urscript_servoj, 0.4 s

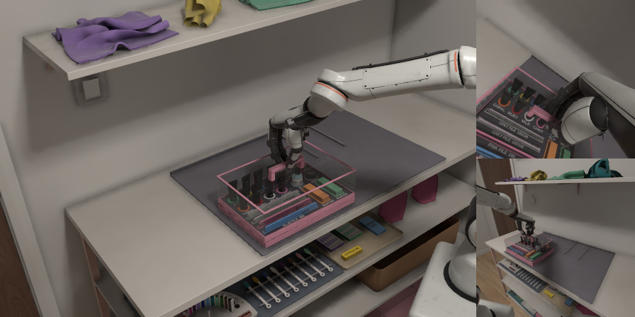R joints -5 -8 117 -42 47 35, 586 -11 161, 2 -2 -100, 90 -44 3, 9, tips 22 55 175, 34 85 178, 10 86 177, -15 61 80, -31 59 72. Torso joints 367. Base. Camera 47 1097 931, 45 -72 -52, -86 -51 -5
servoj([-0.0824, -0.1392, 2.0359, -0.7300, 0.8251, 0.6188])
rq_move(238)
set_thumb([0.022, 0.055, 0.175])
set_index([0.034, 0.085, 0.178])
set_middle([0.010, 0.086, 0.177])
set_ring([-0.015, 0.061, 0.080])
set_little([-0.031, 0.059, 0.072])
set_torso([0.367])
set_base([0.000, 0.000, 0.0000])

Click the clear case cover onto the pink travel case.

servoj([-0.0865, -0.1241, 2.0577, -0.7526, 0.8005, 0.6662])
rq_move(255)
set_thumb([0.029, 0.095, 0.156])
set_index([0.030, 0.064, 0.169])
set_middle([0.008, 0.065, 0.166])
set_ring([-0.015, 0.061, 0.079])
